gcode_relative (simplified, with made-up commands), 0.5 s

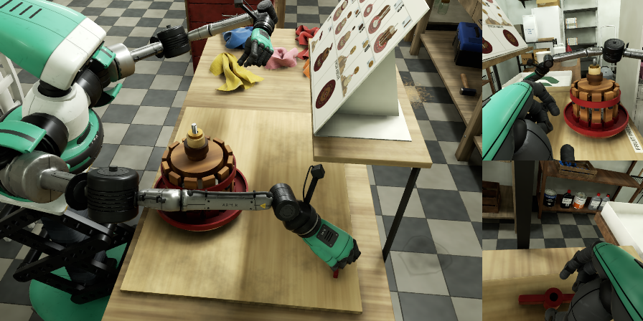R 809 -261 57, 18 33 -93, 87 -50 -1, 27, tips 15 18 124, 15 76 125, 6 44 75, -10 40 66, -21 39 60. L 539 233 238, -45 -55 -71, -37 83 -41, 26, tips 16 -19 106, 16 -75 107, 6 -43 74, -10 -40 66, -21 -39 59. Base. Camera 658 -841 826, -9 75 -66, 99 11 -1

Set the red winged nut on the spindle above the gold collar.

T1 G91 G1 X0.3 Y2.2 Z-22.2 A-0.2 B0.3 C-0.3 S24.3
T1 M100 (thumb) -0.2 3.5 0.1
T1 M100 (index) 0.2 -2.5 0.0
T1 M100 (middle) 0.8 0.0 -1.1
T1 M100 (ring) 0.1 0.7 -1.0
T2 G91 G1 X0.0 Y0.0 Z0.0 A0.0 B0.0 C0.0 S25.8
